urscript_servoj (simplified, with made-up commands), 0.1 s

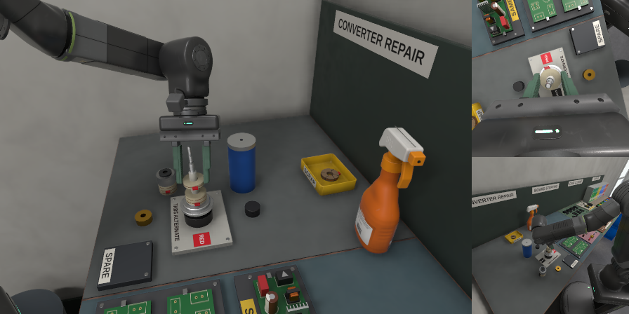R joints -2 37 80 -15 84 -33, 517 -107 1057, -32 -27 -91, -64 77 0, 42. Torso joints 498. Base. Camera 212 -501 1434, 61 56 -56, 66 -75 -4
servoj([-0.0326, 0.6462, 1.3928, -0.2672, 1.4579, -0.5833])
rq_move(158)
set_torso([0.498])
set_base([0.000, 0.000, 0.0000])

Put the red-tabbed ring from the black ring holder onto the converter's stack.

servoj([-0.0326, 0.6668, 1.4116, -0.2682, 1.4196, -0.5729])
rq_move(174)
